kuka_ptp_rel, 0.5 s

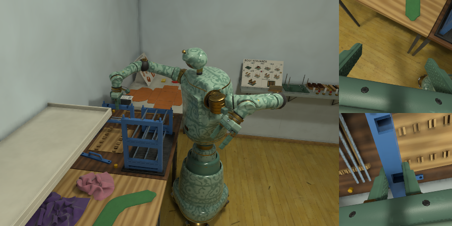R joints 116 35 -109 79 -106 101 -141, 579 -229 224, 1 0 -100, 49 87 0, 24. L joints 86 147 -63 130 140 -70 -9, 243 526 343, 63 0 -78, -18 -97 -15, 110. Torso joints 288. Base. Camera 819 1394 1004, -32 -83 -46, -94 35 2

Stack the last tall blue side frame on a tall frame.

R: PTP_REL {A1 13.69, A2 1.94, A3 1.24, A4 8.05, A5 2.70, A6 12.27, A7 0.03}
R: GRIP(0.0)
